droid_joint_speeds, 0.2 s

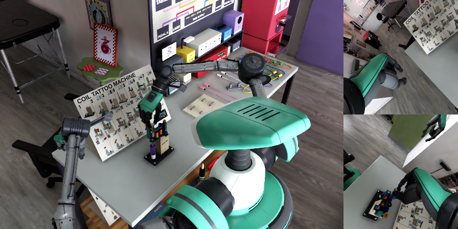R joints -52 137 64 95 144 -61 -54, 465 -72 1109, -2 4 -100, -2 100 4, 8, tips 16 31 124, 16 62 126, 7 45 72, -10 41 65, -21 40 57. L joints 114 70 -77 112 88 -85 33, 471 258 1200, 0 0 -100, -98 17 0, 10, tips 15 -29 124, 15 -64 126, 7 -44 74, -10 -40 66, -21 -39 59. Torso joints 278. Base. Camera -223 566 1950, 51 -56 -65, -74 -67 0

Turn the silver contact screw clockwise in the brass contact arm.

[0.00, 0.00, 0.00, -0.01, 0.00, 0.00, 0.00, 0.90, -0.043, 0.010, 0.000, 0.038, -0.006, -0.001, 0.000, 0.000, 0.000, 0.000, 0.000, 0.000, 0.000, 0.000, 0.000, 0.00, 0.00, 0.00, 0.00, 0.00, 0.00, 0.00, 0.90, 0.000, 0.000, 0.000, 0.000, 0.000, 0.000, 0.000, 0.000, 0.000, 0.000, 0.000, 0.000, 0.000, 0.000, 0.000, 0.000, 0.000, 0.000, 0.00]
